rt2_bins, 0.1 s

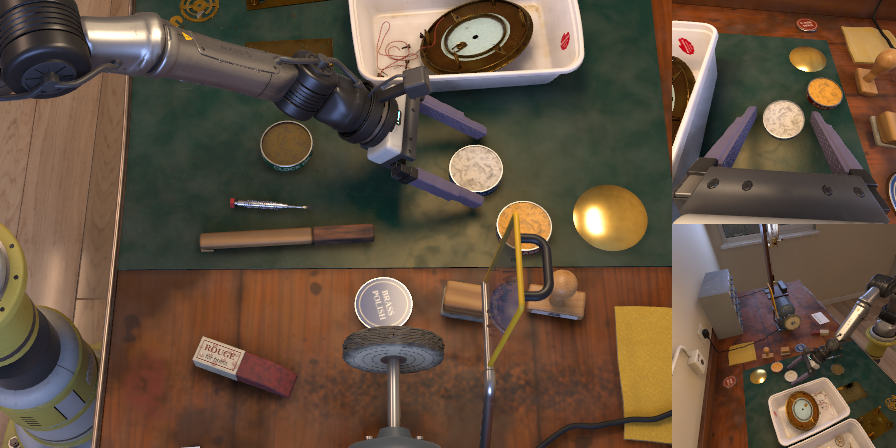R 615 120 23, 78 -7 -62, -9 -100 0, 80. Camera 515 -478 1146, -5 42 -91, 100 1 -5

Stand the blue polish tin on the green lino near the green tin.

0 128 128 127 128 128 129 124
